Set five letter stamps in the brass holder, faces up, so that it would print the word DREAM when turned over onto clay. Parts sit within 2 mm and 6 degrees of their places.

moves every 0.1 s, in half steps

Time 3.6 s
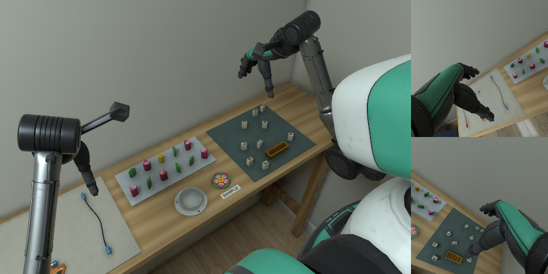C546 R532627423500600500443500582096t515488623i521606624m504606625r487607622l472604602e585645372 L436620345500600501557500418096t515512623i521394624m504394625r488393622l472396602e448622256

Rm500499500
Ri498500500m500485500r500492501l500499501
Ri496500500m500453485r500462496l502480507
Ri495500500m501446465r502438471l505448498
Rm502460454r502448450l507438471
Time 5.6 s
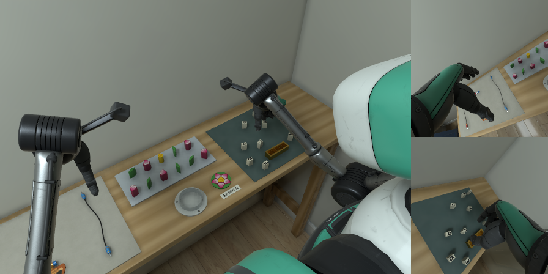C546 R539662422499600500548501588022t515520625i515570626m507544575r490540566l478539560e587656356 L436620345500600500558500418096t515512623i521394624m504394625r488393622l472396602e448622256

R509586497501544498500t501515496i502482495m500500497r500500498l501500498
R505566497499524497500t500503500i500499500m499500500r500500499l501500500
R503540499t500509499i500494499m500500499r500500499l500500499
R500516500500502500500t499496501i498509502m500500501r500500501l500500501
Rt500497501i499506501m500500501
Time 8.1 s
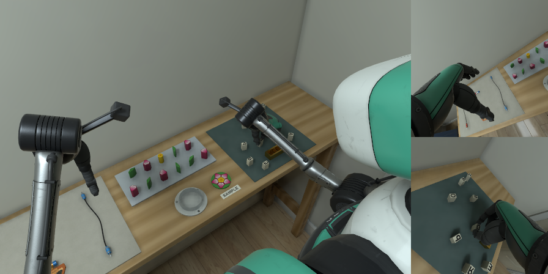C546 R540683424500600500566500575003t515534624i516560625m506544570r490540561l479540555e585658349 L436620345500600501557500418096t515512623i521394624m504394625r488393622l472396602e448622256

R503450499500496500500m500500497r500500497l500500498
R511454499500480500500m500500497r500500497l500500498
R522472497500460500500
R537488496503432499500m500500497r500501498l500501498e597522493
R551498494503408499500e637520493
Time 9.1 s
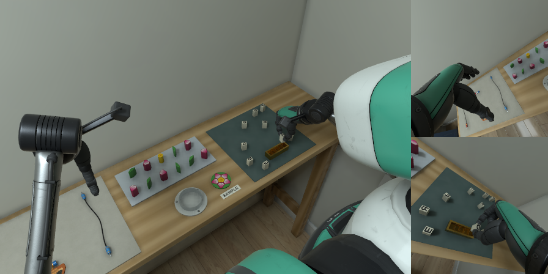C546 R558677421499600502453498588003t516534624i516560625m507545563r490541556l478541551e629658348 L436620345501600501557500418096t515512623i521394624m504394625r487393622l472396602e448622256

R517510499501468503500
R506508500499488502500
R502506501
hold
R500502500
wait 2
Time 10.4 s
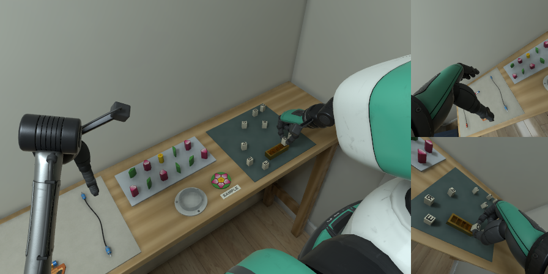C546 R560680421497600505446494584003t516534624i516560625m507545563r490543556l478542551e635657345 L436620345500600501557500418096t515512623i521394624m504394625r487393622l472396602e448622256

R500512500
R500512500
R500512500
R500510500
R500508500
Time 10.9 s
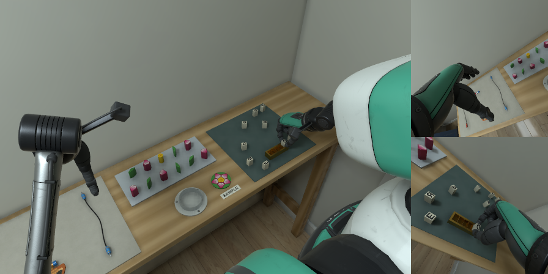C546 R560683421498600505446495584003t516534624i516560625m507545563r490543556l478542551e636657344 L436620345500600501557500418096t515512623i521394624m504394625r487393622l472396602e448622256

hold
hold
R501500498t502508498i501491497
R500498500t500502499i500497499
Rt500499500i500501500
R500496500t500499500i500501500
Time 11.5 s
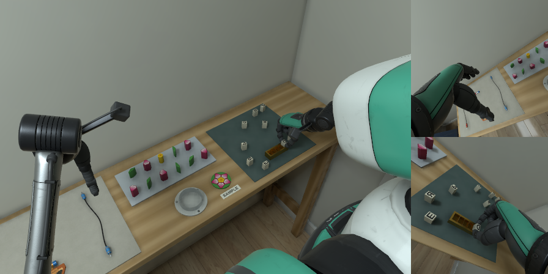C546 R560683421498600505446495584005t516533624i516561625m507545563r490543556l478541551e635657344 L436620345500600501557500418096t515512623i521394624m504394625r488393622l472396602e448622256

R501492498t500499500i500502500
R500484500t500498500i500502500
R500472500501498498500t500494500i500506500m500500502r500499502l500499501
R496462499501492498500t500494500m500498504r500498504l500499503
R484466492500474500500t500495500m500499508r500499503l500499503
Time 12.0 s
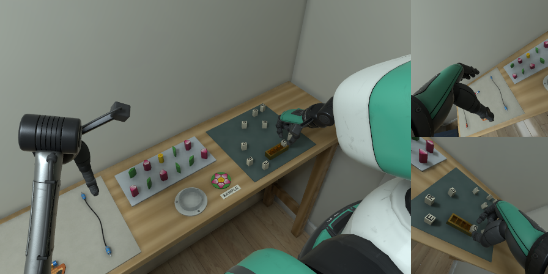C546 R559678421498600505445495583013t515528624i516567625m507545565r490542558l478541552e636657346 L436620345500600501557500418096t515512623i521394624m504394625r488393622l472396602e448622256

R471478486498452499500i499502500m500499508r500499506l501499505
R456490479498428499500m500500506l500500504
R448496474498412499500m500500502r500500504l500500503
R442498472496404499500m500500502r500500502l500500502
R440498471496402499500r500500502e464476568
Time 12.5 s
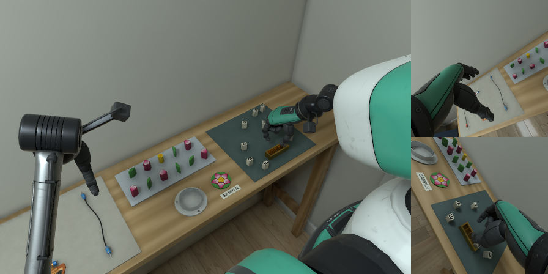C546 R548676415498600502407497535016t515525624i515569625m507543573r490541564l478540558e637650359 L436620345500600501557500418096t515512623i521394624m504394625r487393622l472396602e448622256

R438500471498400499500e444482568
R438502471499402497500r500499501l501500501e428484564
R442504472499408497500e420484557
R449506477498418499500l500499501
R464508482500442500500
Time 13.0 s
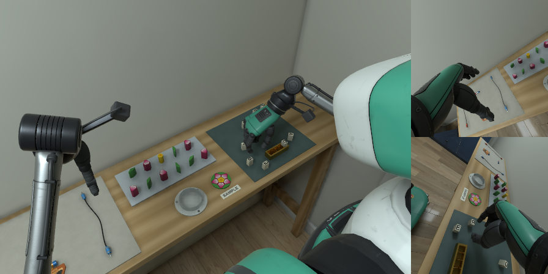C546 R534676408500600500410500456016t515525624i515569625m507543574r490540566l479539559e620645374 L436620345500600501557500418096t515512623i521394624m504394625r488393622l472396602e448621256

R480508489500466500500
R491506495500484500500
hold
R500502500l501500500
hold
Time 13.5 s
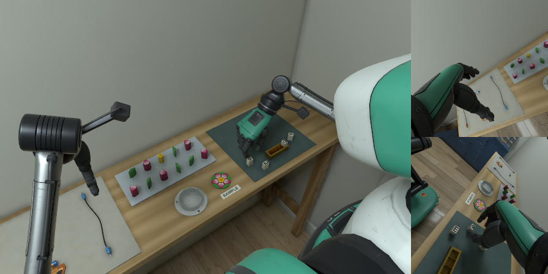C546 R531678406500600500418500442016t515525624i515569625m507543574r490540566l478539560e615645376 L436620345500600501557500418096t515512623i521394624m504394625r488393622l472396602e448621256

hold
R500498500
hold
hold
hold
R500498500
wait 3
R497508497500502500500
R494516494
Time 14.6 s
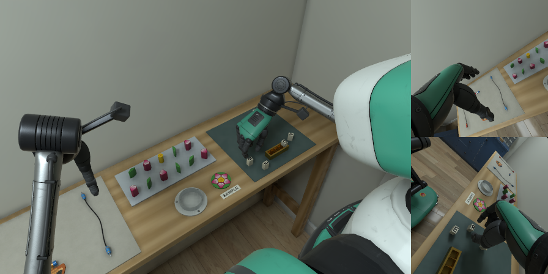C546 R531679406500600500418500443016t515525624i515569625m507543574r490540566l479539560e615645375 L436620345500600501557500418096t515512623i521394624m504394625r487393622l472396602e448621256

R494526492500502500500
R496530494500502500500t500502500i500497500
R499528497t500504500i500495500
R501520498i500494500
Rt499503500i500494500
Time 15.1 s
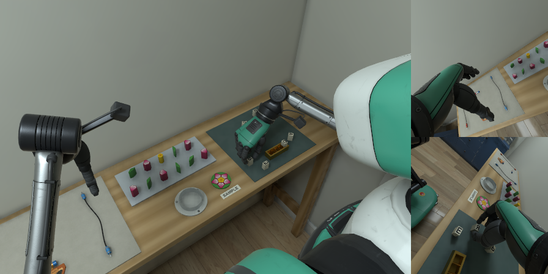C546 R530685405500600500417500444010t515529624i515564626m507543574r490540566l479539560e614646374 L436620345500600501557500418096t515512623i521394624m504394625r488393622l472396602e448621256

Rt500503500i501494500
Rt500503500i501494500
Rt500503500i501494500
Rt500499500i500498499
Rt501505499i501494498m500500499r500500499l500500499
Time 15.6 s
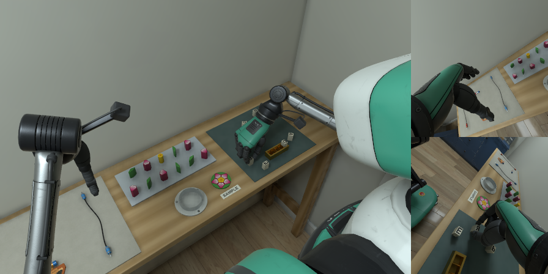C546 R530685405500600500417500444006t515530624i516558626m507543574r490540566l479539560e615647374 L436620345500600501557500418096t515512623i521394624m504394625r487393622l472396602e448621256

Rt501511497i502490496m500500497r500500497l500500497
Rt501514496i502488496
R500498500m500500497r500500497l501500497
R500490500i501488496m500500497r500500497
R500480500m500500497r500500497l501501498
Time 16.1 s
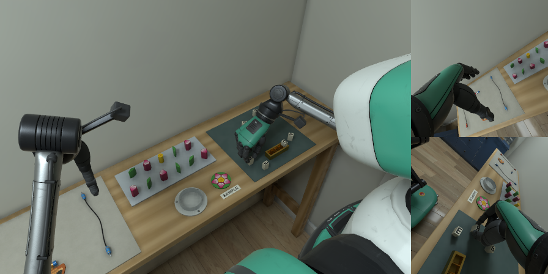C546 R530684405500600500417500444004t515532624i516558625m507544570r490540561l479539555e615646374 L436620345500600501557500418096t515512623i521394624m504394625r487393622l472396602e448621256

R500460500500502500500m500500497r500500497l500501498
R504446501500504500500
R511450506500518500500m500500497r500501497l500500498
R521468511501538498500
R538486519501564496500m500500497l500501498
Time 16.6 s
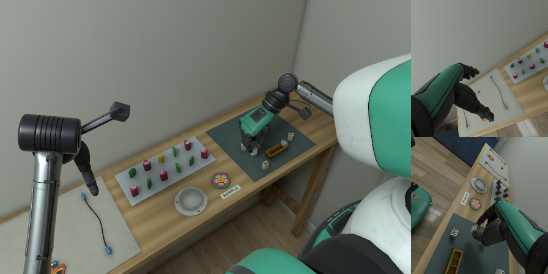C546 R533674407501600500408501460004t515532624i516558626m507544566r491540557l479540552e618645374 L435620345501600501557500418096t515512623i521394624m504394625r487393622l472396602e448621256

R551494525501586496500
R558500530501600496500m500501498r499501499e572516450
R561500531499604496500e560516448
R561500533499606496500e542516451
R558500534499606496500r500502499l500501499e525518456
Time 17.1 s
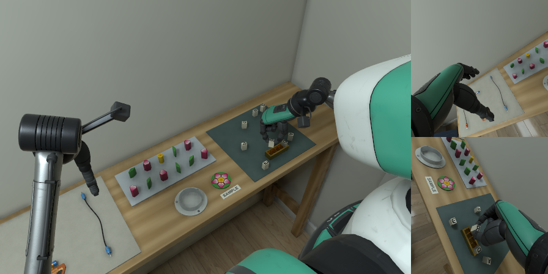C546 R546673414504600498407504537005t515532624i516558626m507545563r490541557l478541551e634648363 L436620345501600501557500418096t515512623i521394624m504394625r487393622l472396602e448622256

R553504530499596496500
R546506526499582496500
R530506516499554497500
R516506508499530497500
R508506503499512497500
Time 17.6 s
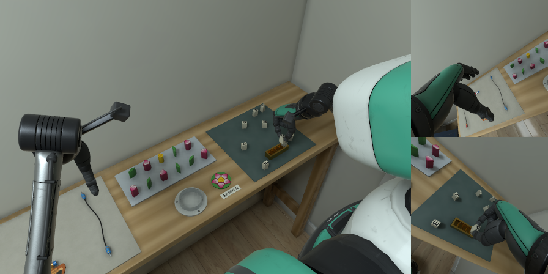C546 R556675419503600495444506583005t515532624i516558626m507545563r490543556l478542551e635652357 L436620345500600501557500418096t515512623i521394624m504394625r487393622l472396602e448622256

hold
hold
hold
R498500499502500501500
R498502499505502504500
R499504497508504507500
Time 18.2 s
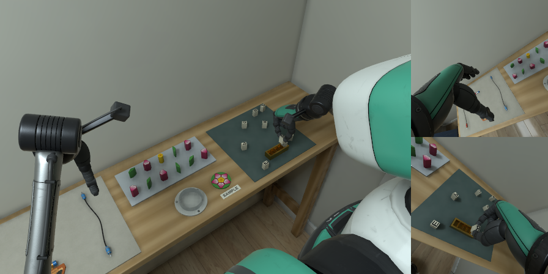C546 R556675420502600497447504584005t515532624i516558626m507545563r490543556l478542551e635652356 L436620345500600501557500418096t515512623i521394624m504394625r488393622l472396602e448622256

R499506497507504504500
R501510498
R500512500
R500512500
R500512500
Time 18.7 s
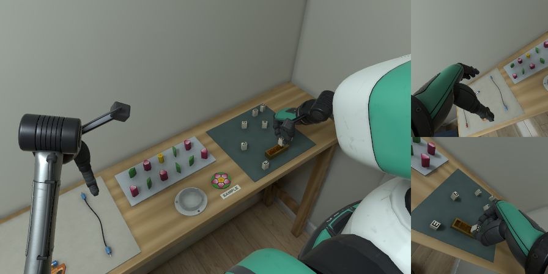C546 R556678419501600499448501585005t515532624i516558626m507545563r490543556l478542551e636653354 L436620345500600501557500418096t515512623i521394624m504394625r487393622l472396602e448622256

R501512498
R501512498
R500512500
R500512500
R500512500
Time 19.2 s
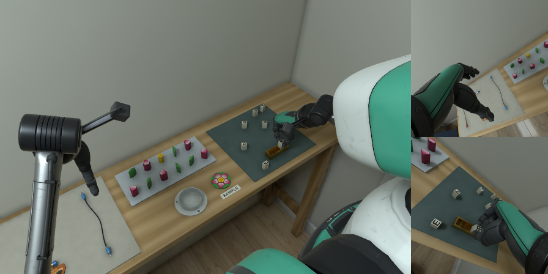C546 R556681419501600499448501585005t515532624i516558626m507545563r490543556l478542551e636654352 L436620345500600501557500418096t515512623i521394624m504394625r487393622l472396602e448622256

R500512500
R500510500t502512497m500500499
R500508500
hold
hold
hold
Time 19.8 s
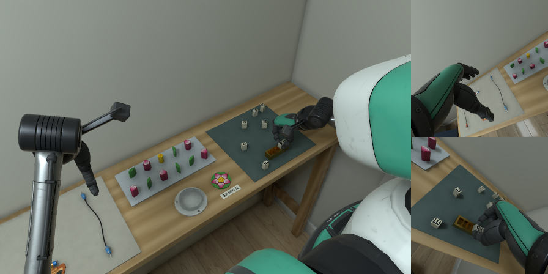C546 R556683419501600499448501585005t515532624i516558626m507545563r490543556l478542551e636654352 L436620345500600501557500418096t515512623i521394624m504394625r488393622l472396602e448622256

Re521480518
Re541456541
Re551438555
R500502500499500502500e547432556
Re539430553
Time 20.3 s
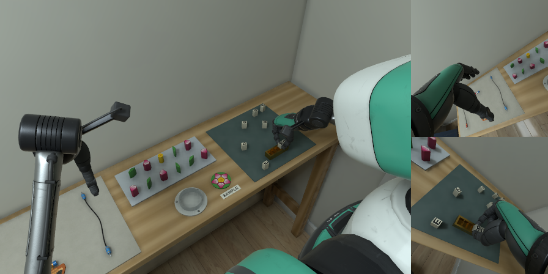C546 R556683419501600500448501585005t515532624i516558626m507545562r490543556l478542551e645643361 L436620345500600501557500418096t515512623i521394624m504394625r488393622l472396602e448622256

Re530430550
Re523432546
Re516436541
Re511440537
Re506446532
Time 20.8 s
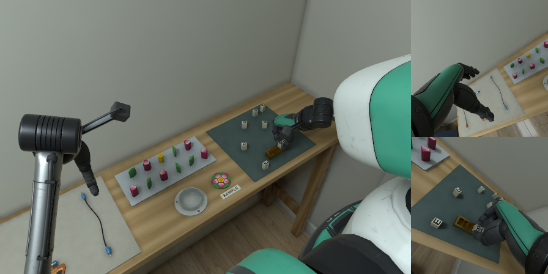C546 R556683419500600500448501585004t515532624i516558626m507545562r490543556l478542551e650626373 L436620345500600501557500418096t515512623i521394624m504394625r487393622l472396602e448622256

R501502498e503450528
Re500454525
Re499458523
Re498464518
R500502500e497468516
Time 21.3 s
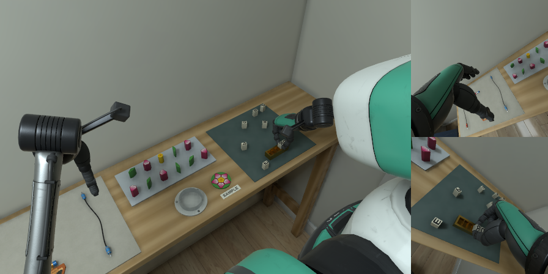C546 R556683419500600499448501585004t515532624i516558626m507545562r490543556l478542551e650615379 L436620345500600501558500418096t515512623i521394624m504394625r488393622l472396602e448622256

Re495470515
Re493472515
Re494476513
Re494474513
R500502500e492476512
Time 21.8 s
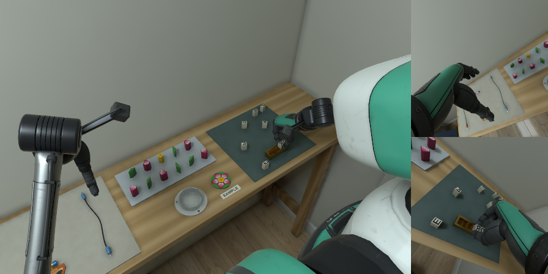C546 R556683419500600499448501585004t515532624i516558626m507545562r490543556l478542551e649608382 L436620345500600501557500418096t515512623i521394624m504394625r488393622l472396602e448622256

Re492474512
Re489472513
Re490476511
R500502500501500498500e487474513
Rt501509497i501491497e490474511
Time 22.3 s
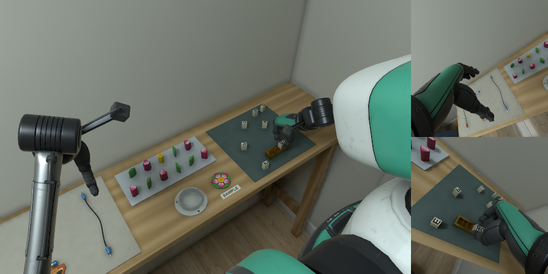C546 R556683419500600499448501585004t515532624i516558626m507545562r490543556l478542551e647601385 L436620345500600501557500418096t515512623i521394624m504394625r487393622l472396602e448622256

R500500500t500502499i500497499
Rt500499500i500501500
R500498500t500499500i500501500
R500496500t500498500i500502500
R498490499t500498500i500502500
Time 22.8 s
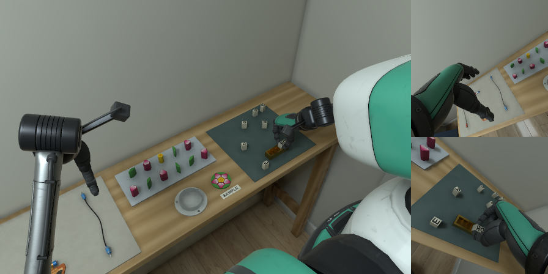C546 R556683419501600499448501585008t515530624i516560626m507545562r490543556l478542551e646599386 L436620345500600500557500418096t515512623i521394624m504394625r487393622l472396602e448622256

R498484499t500494500i499508499m500500502r500499502l500499501
R498470499500502500500i499508499m500499505r500498504l500498504
R497462497500508500500t500497500i499506500m500497506r500499503l501498506
R491466489500528500500m499499506r500499506l500500504
R484480478500548500500l500500502
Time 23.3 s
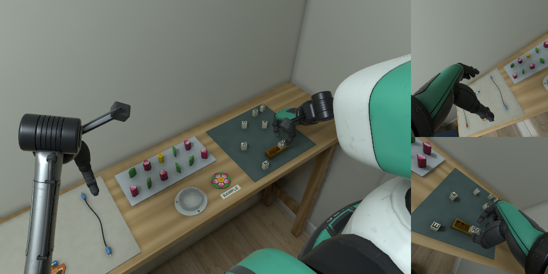C546 R556676418500600499455501589016t515525624i515569625m507542569r490541560l478540556e646598386 L436620345500600501557500418096t515512623i521394624m504394625r488393622l472396602e448622256

R475492468500570500500m500501504r500500504l500500502e434506539
R471498461500586500500m500501503r500500502e402514547
R467498459503594499500m500500502r500500502e383518547
R468500458501596498500m500500502l501500501e377520539
R468500458501596498500e377524526
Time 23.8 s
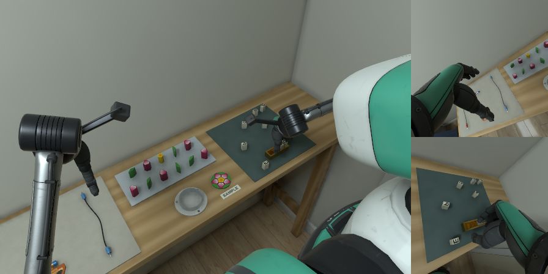C546 R549675409499600499525501597017t515525624i515569626m506543573r490541565l478540558e624601395 L436620345500600500558500418096t515512623i521394624m504394625r487393622l472396602e448622256

R468502458501594498500l500500501e386532514
R472506459501588498500e402538503
R476510465501578498500l500499501e418528498
R483510475501554498500e442506497
R490508486499532497500e462490500
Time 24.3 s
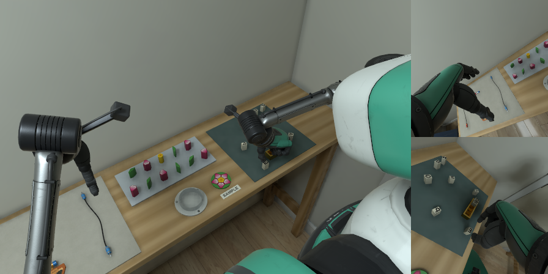C546 R542677400500600501582500558016t515525624i515569626m507543574r490541566l478539559e602607396 L435620345500600500557500418096t515512623i521394624m504394625r487393622l472396602e448622256

R496506494498514499500e480486502
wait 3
R500500500
hold
hold
R500502500
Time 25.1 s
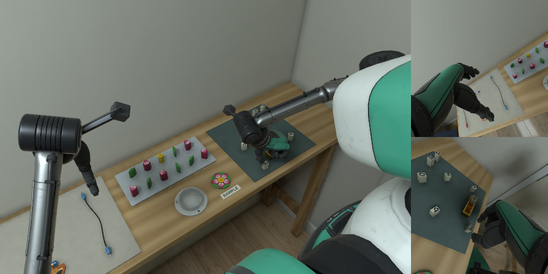C546 R542678399500600500585500552016t515525624i515569626m507543574r490541566l478539559e599606397 L436620345500600501557500418096t515512623i521394624m504394625r488393622l472396602e448622256

R499508504
R499516508500502500500
R499524508
R498530506500502500500t500502500i500496500e491506497
R499528502t500504500i500494500
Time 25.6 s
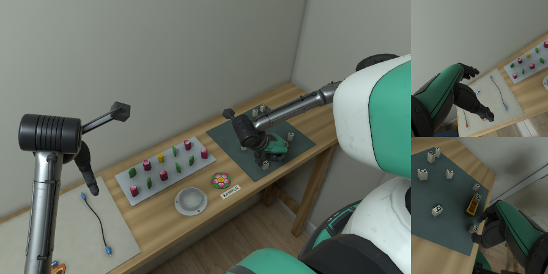C546 R541682401500600500586500552016t515525624i515568626m507543574r490541566l478539559e598607396 L436620345500600500557500418096t515512623i521394624m504394625r488393622l472396602e448622256

R500520500i501494500
Rt500504501i501494500
R500502500t500503500i501494500
Rt500504500i500494500
Rt500505500i501494500
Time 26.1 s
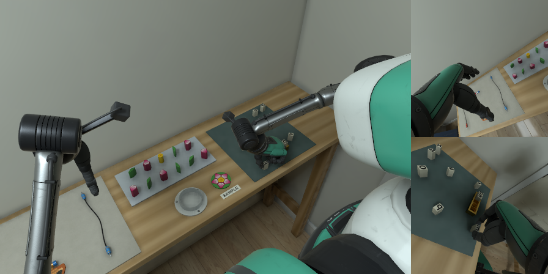C546 R541685401500600500586500551006t515530625i516559626m507543574r490541566l478539559e597608396 L436620345500600501557500418096t515512623i521394624m504394625r487393622l472396602e448621256

Rt500503499i500496498
Rt500507498i501492497m500500498r500500499l501500499
Rt501512496i502488495m500500497r500500497l501500497
Rt501514496i502488496m500500497
R500498500i502487496m500500497r500500497l501500497
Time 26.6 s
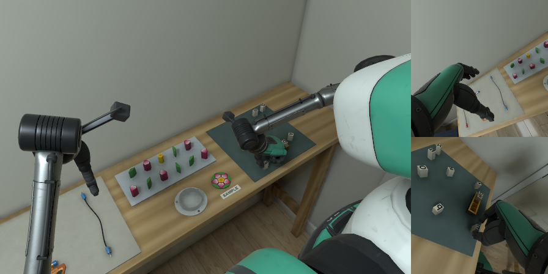C546 R541685401500600500586500551004t515532624i516558625m507543571r490541563l479539557e597608396 L436620345500600501557500418096t515512623i521394624m504394625r487393622l472396602e448621256

R500490500m500500497r500500497l501501497
R500480500t502513496i502487495m500500497
R502460501m500500497r500500497l500500498
R502446501500496500500m500500497l500500498
R506452506500482500500m500500497r500501497
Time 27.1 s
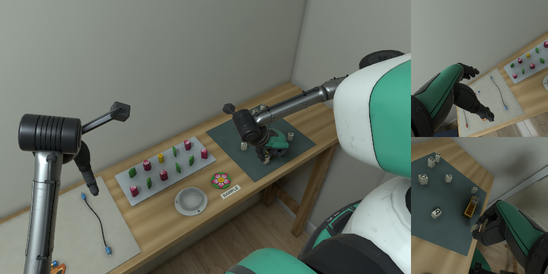C546 R541677401500600500585500553004t515532624i516557625m507544566r490540559l479540553e599605396 L436620345500600501557500418096t515512623i521394624m504394625r487393622l472396602e448621256

R510468514500462500500
R518486523497436501500m500501497l500501499e555466506
R525494532497412501500r499501499e582462502
R530500537497400501500e603464494
R530500537497394501500e618470482
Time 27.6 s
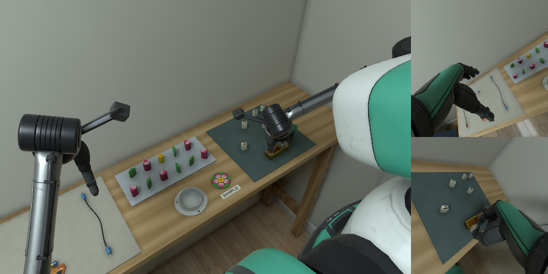C546 R547674408500600498533502594004t515532624i516557625m507545563r490542557l479541552e615597397 L436620345501600501557500418096t515512623i521394624m504394625r487393622l472396602e448622256

R528500537497392501500r500501499l500501499e620476470
R528500535498394499500
R525502532498404499500
R522504528499418502500
R514504522499444502500
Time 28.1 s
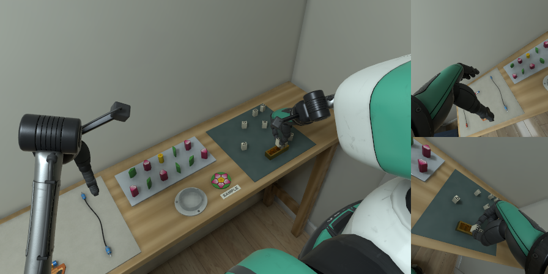C546 R553675416503600498453503588004t515532624i516557625m507545563r490543556l478542551e641594389 L436620345501600501557500418096t515512623i521394624m504394625r487393622l472396602e448622256

R508506513499470502500
R503504505499488502500
hold
hold
R500502500
R498502499503502503500
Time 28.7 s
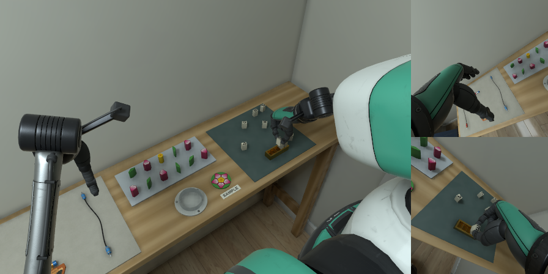C546 R553675417502600497445503584004t515532624i516557625m507545563r490543556l478542551e645594387 L436620345500600501557500418096t515512623i521394624m504394625r487393622l472396602e448622256

R496504499505504504500
R496506499505502504500
R498510499
R500512500
R500512500
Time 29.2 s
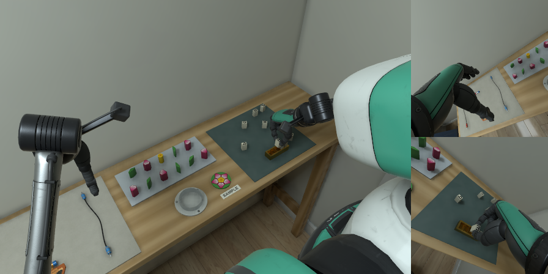C546 R553677417500600500446500584004t515532624i516557625m507545563r490543556l478542551e644595387 L436620345500600501557500418096t515512623i521394624m504394625r487393622l472396602e448622256

R500512500
R500512500
R500512500
R501510498
R501510498
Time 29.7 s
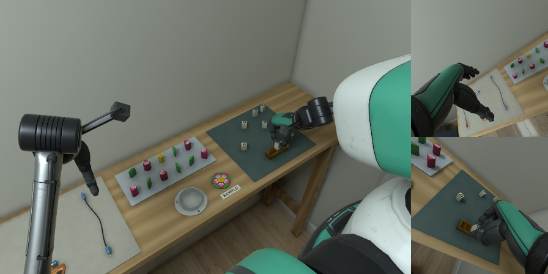C546 R553680418500600500446500584004t515532624i516557625m507545563r490543556l478542551e643596388 L436620345500600501557500418096t515512623i521394624m504394625r487393622l472396602e448622256

R500512500
R500512500
R502510501
R502508501
R500504500
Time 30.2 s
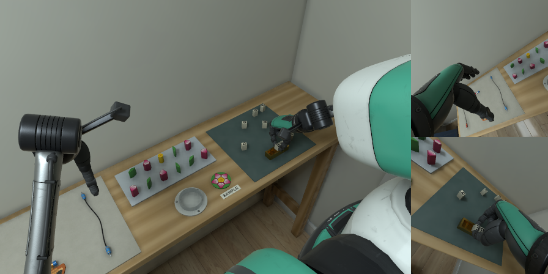C546 R553683418500600500446500584004t515532624i516557625m507545563r490543556l478542551e643597388 L436620345500600501557500418096t515512623i521394624m504394625r488393622l472396602e448622256

Re497492503
hold
hold
R500498500t502511497i502489497
Rt501505499i501496499
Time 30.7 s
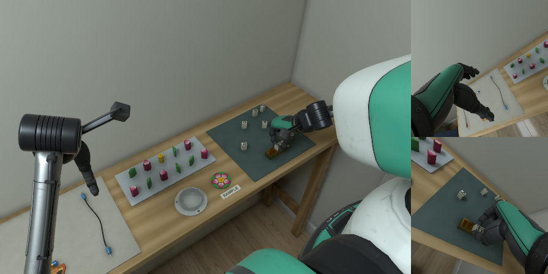C546 R553683417500600500446500584005t515532624i516558626m507545563r490543556l478542551e642596388 L436620345500600501557500418096t515512623i521394624m504394625r487393622l472396602e448622256

R500498500t500499500i500500499
R500496500i500501500
R500492500t500498500i500501500
R500484500t500498500i500502500
R500472500500502500500t500496500i499504500m500500501
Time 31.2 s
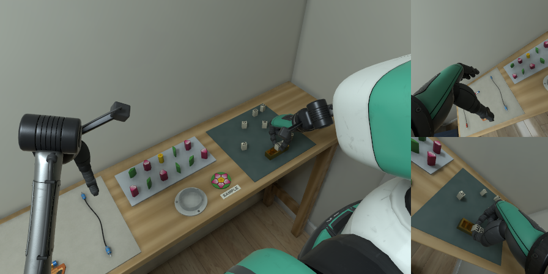C546 R553682417500600500446500584008t515529624i516560626m507545563r490543556l478542551e643596388 L436620345500600501557500418096t515512623i521394624m504394625r487393622l472396602e448622256

R501462503500508500500t500494500i499509500m500500502r500498503l500499501
R504466506501528498500t500496500m500499507r500498507l501498505
R509478509502550494500t500499500m500499505r500500505l500499504
R512490515501574492500m500498505r500500503l500499503
R515498520501592490500m500499504r500500502l501498503e424496538
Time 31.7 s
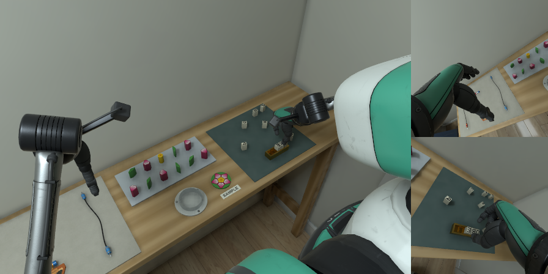C546 R555675419502600500476500597017t515525624i515569626m507543569r490541562l478540555e639595390 L436620345500600501557500418096t515512623i521394624m504394625r487393622l472396602e448622256

R516500522501600490500
R516498522499604489500r500500502l501499502
R516500520497604489500m499501502r500500502
R518500521495604490500l500501501e418514519
R518500523492604491500e429514512
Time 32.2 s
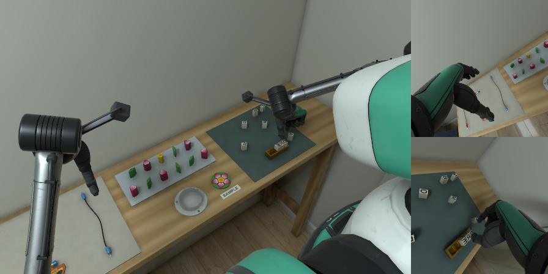C546 R559675425508599493560501580016t515525624i515569626m506543573r490541565l479538558e619597397 L436620345500600500557500418096t515512623i521394624m504394625r487393622l472396602e448622256

R519498525492604491500r500499501l500501501e439518507
R520500523492604493500e446524503
R520502522491602495500l500500501e456524500
R521506520490596499500m500500501e462512500
R520510517492584499500e468508500
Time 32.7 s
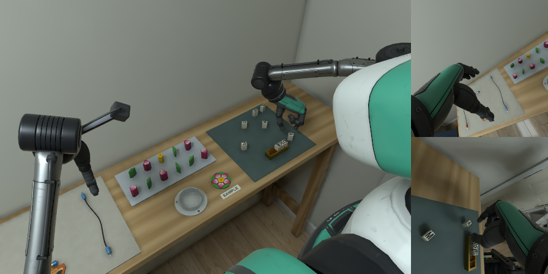C546 R564676430500598480600500502016t515525624i515569626m506543574r490540566l479539560e606602397 L436620345500600501557500418096t515512623i521394624m504394625r487393622l472396602e448621256

R513508513496558501500
R506508506497534501500
R503506503497516501500
hold
hold
